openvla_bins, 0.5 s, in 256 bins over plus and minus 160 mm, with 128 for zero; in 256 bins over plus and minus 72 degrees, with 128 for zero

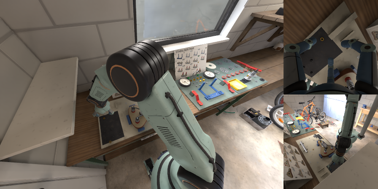R -271 121 690, -21 45 87, 75 -50 44, 69, tips 0 -50 147, 33 19 140, -34 20 141. Base. Head -22 51. Camera 709, 0 -63 -77

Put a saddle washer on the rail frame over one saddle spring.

153 112 147 123 132 126 61 128 143 117 120 123 126 137 123 125 128 128 128 128 128
